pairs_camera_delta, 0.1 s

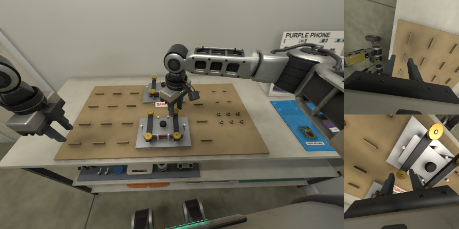R 14 -18 515, 0 65 76, -65 58 -49, 39. L -332 56 398, 0 64 77, -3 -77 64, 33. Base. Head -10 50. Camera 474, 0 -64 -77

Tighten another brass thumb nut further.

R: position x=+0 y=+0 z=+0 rotation rx=+0.5 ry=-0.3 rz=-0.4 grip=-21 | L: position x=+0 y=+0 z=+0 | base forward=+0 left=+0 turn_left=+0.0
